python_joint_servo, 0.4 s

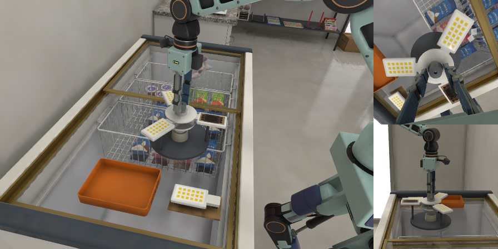R joints -11 39 -34 82 23 66 171, 584 -100 158, 0 0 -100, -28 -96 0, 42. Torso joints 338. Base. Camera 463 568 605, 12 -78 -62, -98 -19 6
arm.servo_j([-0.199, 0.676, -0.588, 1.427, 0.395, 1.153, 2.981])
arm.gripper.move(0.042)
torso.move(0.338)
base.move(0.000, 0.000, 0.000)

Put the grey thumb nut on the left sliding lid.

arm.servo_j([-0.200, 0.674, -0.589, 1.429, 0.395, 1.152, 2.983])
arm.gripper.move(0.020)
